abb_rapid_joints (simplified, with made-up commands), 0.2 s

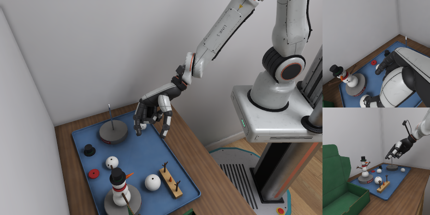R joints -5 10 139 119 29 -80, 564 195 200, 12 76 -64, 92 -33 -22, 47, tips 22 19 177, 22 113 178, 9 62 106, -14 57 93, -31 56 85. Torso joints 583. Base. Camera 544 743 814, -2 -74 -67, -100 2 1
MoveAbsJ [-5.4,10.0,139.2,118.8,29.4,-80.4], v10, fine, tool0;
g_MoveTo 47.2;
Set_thumb [21.6,19.1,176.6];
Set_index [21.6,113.1,178.1];
Set_middle [8.6,62.2,105.5];
Set_ring [-13.8,56.7,93.5];
Set_little [-30.5,55.6,84.7];
Set_torso [583.2];
Set_base [0.0,0.0,0.0];

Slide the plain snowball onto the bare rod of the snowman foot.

MoveAbsJ [-10.1,18.6,138.1,132.8,33.8,-93.9], v400, fine, tool0;
g_MoveTo 47.3;
Set_thumb [21.5,19.0,176.6];
Set_index [21.8,113.8,178.1];
Set_middle [8.6,62.1,104.9];
Set_ring [-14.7,56.8,93.6];
Set_little [-30.0,55.6,84.0];
Set_base [-0.2,0.1,0.0];
